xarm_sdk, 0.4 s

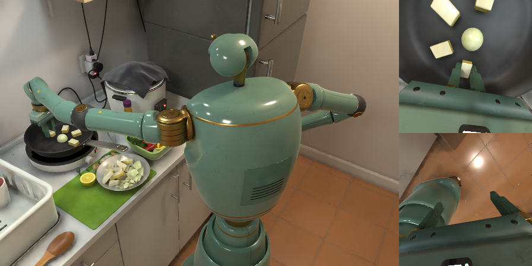R 182 -321 711, 0 0 -100, 0 -100 0, 110. L 532 617 939, -1 0 -100, -64 76 0, 21. Base. Camera -798 551 1869, 71 -33 -61, -41 -91 1
right.set_servo_cartesian([182.1, -320.6, 710.8, 180.0, 0.0, 0.0])
right.set_gripper_position(850)
left.set_servo_cartesian([532.2, 616.9, 938.8, 179.7, -0.6, -139.9])
left.set_gripper_position(164)
base.move(0.0, 0.0, 0.0)

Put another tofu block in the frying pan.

right.set_servo_cartesian([181.9, -320.8, 710.8, 180.0, 0.0, 0.0])
left.set_servo_cartesian([531.7, 617.3, 937.0, 179.7, -0.6, -139.9])
left.set_gripper_position(218)
base.move(0.0, 0.1, 0.0)
